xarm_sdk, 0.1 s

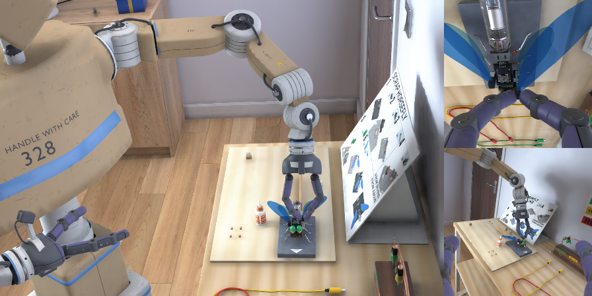R 324 -120 329, 19 98 -7, 97 -17 15, 126, tips 0 -74 146, 0 74 147. L 485 329 94, 21 -38 -90, 87 49 0, 2, tips 0 9 146, 0 -9 146. Base. Camera 1080 -645 1030, -54 64 -54, 80 59 -10
right.set_servo_cartesian([324.1, -120.3, 328.9, 115.1, -80.3, 144.5])
right.set_gripper_position(850)
right.move_thumb(0.0, -74.4, 146.1)
right.move_index(0.0, 73.6, 146.7)
left.set_servo_cartesian([485.3, 329.3, 93.6, -179.9, 26.0, 119.2])
left.set_gripper_position(12)
left.move_thumb(0.0, 9.3, 145.8)
left.move_index(0.0, -9.1, 146.5)
base.move(0.0, 0.0, 0.0)

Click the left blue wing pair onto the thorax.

right.set_servo_cartesian([324.4, -120.3, 328.9, 115.3, -80.3, 144.3])
left.set_servo_cartesian([485.8, 330.2, 92.1, -179.9, 26.0, 119.2])
left.set_gripper_position(0)
left.move_thumb(0.0, -0.1, 141.8)
left.move_index(0.0, 4.1, 140.4)
base.move(0.2, 0.2, 0.0)
